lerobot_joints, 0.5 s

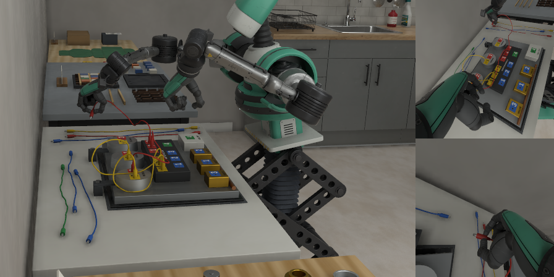R joints 104 25 -92 83 52 -100 79, 618 -139 127, -10 -25 -96, 88 -48 3, 1, tips 18 34 106, 19 56 108, 7 45 65, -10 43 57, -22 41 52. L joints 85 85 -48 98 119 -101 -9, 396 369 262, -42 -13 -90, -73 64 25, 12, tips 18 -28 106, 17 -66 108, 7 -43 74, -10 -41 66, -22 -39 60. Torso joints 194. Base. Camera 766 1971 680, -24 -93 -29, -97 24 4
{"right_j1.pos": 103.5, "right_j2.pos": 24.7, "right_j3.pos": -92.4, "right_j4.pos": 83.1, "right_j5.pos": 52.2, "right_j6.pos": -99.5, "right_j7.pos": 78.5, "right_grip.pos": 1, "right_thumb_x.pos": 18.0, "right_thumb_y.pos": 34.2, "right_thumb_z.pos": 106.2, "right_index_x.pos": 18.7, "right_index_y.pos": 56.0, "right_index_z.pos": 107.8, "right_middle_x.pos": 6.6, "right_middle_y.pos": 44.5, "right_middle_z.pos": 64.5, "right_ring_x.pos": -10.4, "right_ring_y.pos": 42.6, "right_ring_z.pos": 57.2, "right_little_x.pos": -21.6, "right_little_y.pos": 41.2, "right_little_z.pos": 52.3, "left_j1.pos": 84.6, "left_j2.pos": 84.5, "left_j3.pos": -47.8, "left_j4.pos": 97.7, "left_j5.pos": 119.4, "left_j6.pos": -101.2, "left_j7.pos": -9.5, "left_grip.pos": 12, "left_thumb_x.pos": 17.6, "left_thumb_y.pos": -27.9, "left_thumb_z.pos": 106.4, "left_index_x.pos": 17.4, "left_index_y.pos": -65.6, "left_index_z.pos": 107.6, "left_middle_x.pos": 6.6, "left_middle_y.pos": -43.4, "left_middle_z.pos": 74.0, "left_ring_x.pos": -9.6, "left_ring_y.pos": -40.7, "left_ring_z.pos": 65.7, "left_little_x.pos": -21.5, "left_little_y.pos": -39.2, "left_little_z.pos": 59.7, "t1.pos": 194.0, "forward.pos": 0.0, "left.pos": 0.0, "turn_left.pos": 0.0}

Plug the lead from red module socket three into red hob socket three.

{"right_j1.pos": 109.9, "right_j2.pos": 18.0, "right_j3.pos": -103.8, "right_j4.pos": 100.6, "right_j5.pos": 43.5, "right_j6.pos": -101.7, "right_j7.pos": 54.2, "right_grip.pos": 0, "right_thumb_x.pos": 17.6, "right_thumb_y.pos": 37.5, "right_thumb_z.pos": 105.0, "right_index_x.pos": 19.5, "right_index_y.pos": 52.1, "right_index_z.pos": 105.4, "right_middle_x.pos": 6.6, "right_middle_y.pos": 44.6, "right_middle_z.pos": 64.5, "right_ring_x.pos": -10.6, "right_ring_y.pos": 42.9, "right_ring_z.pos": 56.9, "right_little_x.pos": -20.6, "right_little_y.pos": 40.3, "right_little_z.pos": 52.1, "left_j1.pos": 84.6, "left_j2.pos": 84.5, "left_j3.pos": -47.8, "left_j4.pos": 97.7, "left_j5.pos": 119.4, "left_j6.pos": -101.1, "left_j7.pos": -9.5, "left_grip.pos": 12, "left_thumb_x.pos": 17.6, "left_thumb_y.pos": -28.0, "left_thumb_z.pos": 106.3, "left_index_x.pos": 17.3, "left_index_y.pos": -65.8, "left_index_z.pos": 107.4, "left_middle_x.pos": 6.6, "left_middle_y.pos": -43.5, "left_middle_z.pos": 74.2, "left_ring_x.pos": -9.6, "left_ring_y.pos": -40.7, "left_ring_z.pos": 65.1, "left_little_x.pos": -21.4, "left_little_y.pos": -39.2, "left_little_z.pos": 59.7, "t1.pos": 194.1, "forward.pos": -0.1, "left.pos": 0.0, "turn_left.pos": 0.0}
